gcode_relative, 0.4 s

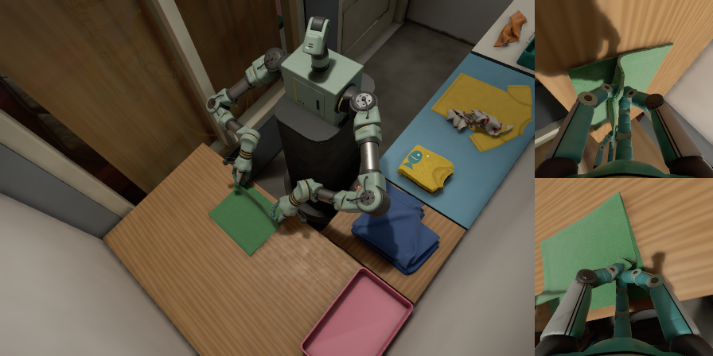R 509 -121 850, 67 6 -74, -60 -56 -58, 2, tips 0 -9 147, -3 6 143, -10 1 149. L 521 133 849, 57 -34 -75, 76 56 33, 0, tips 0 4 148, 10 -7 148, -6 -3 147. Base. Camera 764 607 2204, -24 -41 -88, -67 73 -16

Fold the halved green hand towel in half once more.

T1 G91 G1 X15.8 Y-2.8 Z20.0 A0.0 B0.0 C0.0 S38.5
T2 G91 G1 X11.8 Y-2.5 Z20.2 A0.0 B0.0 C0.0 S43.0
